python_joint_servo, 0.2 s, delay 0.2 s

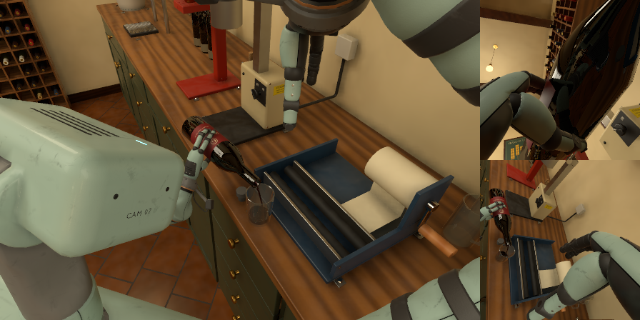R joints 165 78 -80 101 -116 144 -173, 293 -179 477, 0 0 -100, 100 0 0, 81, tips 13 -10 103, 18 89 104, 3 90 105. L joints 68 42 -81 95 -40 -95 152, 617 69 109, 98 -20 0, 0 0 -100, 64, tips 12 -1 104, 18 -79 107, 3 -77 106. Torso joints 204. Camera -10 -206 646, 72 22 -66, 29 -96 -1
right.servo_j([2.887, 1.359, -1.392, 1.769, -2.028, 2.507, -3.011])
right.gripper.move(0.081)
right.move_thumb(0.013, -0.010, 0.103)
right.move_index(0.018, 0.089, 0.104)
right.move_middle(0.003, 0.090, 0.105)
left.servo_j([1.190, 0.725, -1.421, 1.665, -0.702, -1.659, 2.648])
left.gripper.move(0.064)
left.move_thumb(0.012, -0.001, 0.104)
left.move_index(0.018, -0.079, 0.107)
left.move_middle(0.003, -0.077, 0.106)
torso.move(0.204)

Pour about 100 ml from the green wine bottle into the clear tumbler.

right.servo_j([2.888, 1.360, -1.391, 1.771, -2.028, 2.508, -3.011])
left.servo_j([1.200, 0.737, -1.426, 1.680, -0.701, -1.652, 2.628])
left.gripper.move(0.049)
left.move_thumb(0.015, -0.038, 0.098)
left.move_index(0.017, -0.064, 0.108)
left.move_middle(0.003, -0.065, 0.104)
